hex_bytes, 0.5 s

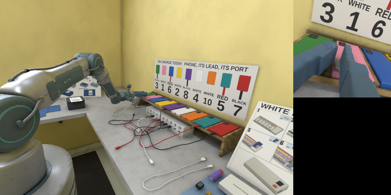R -1 295 1102, 85 1 53, 53 0 -85, 10. Base. Camera 426, 1 28 96, 100 -4 0

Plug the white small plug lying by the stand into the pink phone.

8547DB80D80B825816E38800800800
